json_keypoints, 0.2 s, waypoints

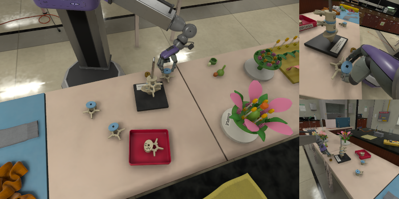R 387 612 823, 40 7 -91, 16 -99 0, 42, tips 16 16 122, 23 73 123, 6 73 123, -8 30 74, -17 31 65. Base. Camera 1023 482 1551, -51 4 -86, -1 100 6
{"arm": {"points": [338.8, 603.7, 932.8, 382.4, 642.2, 823.3, 392.3, 581.0, 823.3], "thumb": [15.7, 15.8, 121.8], "index": [23.5, 72.9, 122.8], "middle": [6.0, 72.8, 122.6], "ring": [-8.4, 30.4, 74.4], "little": [-16.6, 30.8, 65.4]}, "base": [0.0, 0.0, 0.000]}

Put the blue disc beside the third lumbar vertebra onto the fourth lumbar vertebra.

{"arm": {"points": [345.8, 599.1, 960.8, 390.6, 630.1, 851.4, 398.0, 583.7, 851.4], "thumb": [16.2, 26.4, 120.1], "index": [23.4, 66.1, 122.5], "middle": [5.6, 66.5, 121.3], "ring": [-8.4, 29.4, 70.4], "little": [-15.6, 29.8, 61.4]}, "base": [0.1, 0.0, 0.000]}
